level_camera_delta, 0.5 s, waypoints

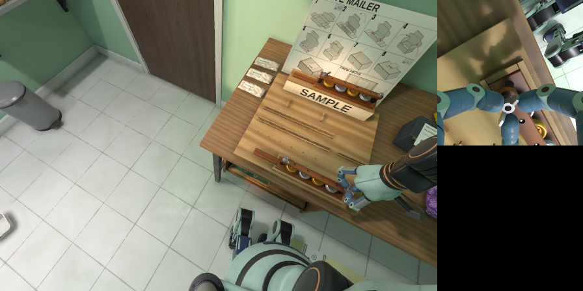R 384 537 95, 0 100 -1, -100 0 -6, 16, tips 0 -16 133, 14 8 132, -14 8 132. Base. Camera 615, 0 91 41, 100 0 0

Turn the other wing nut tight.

R500502501500557500494t500499500i498499500m506496500 B500500500
